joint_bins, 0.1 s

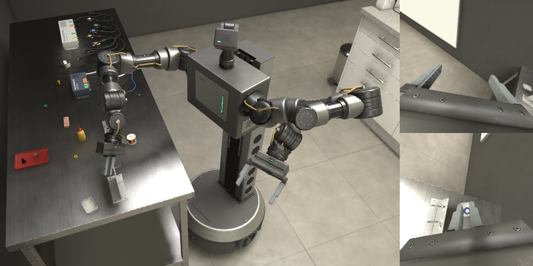R joints 102 17 -98 91 -51 -16 -120, 671 -6 179, 55 40 -73, 78 7 62, 15. L joints 42 129 -22 144 -42 -17 -34, 397 516 373, 87 21 -44, 23 -97 -2, 110. Torso joints 702. Base. Camera 962 913 1291, -46 -54 -70, -77 64 1

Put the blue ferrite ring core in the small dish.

121 132 132 118 133 136 133 1 128 128 128 128 128 128 128 255 128 128 128 128
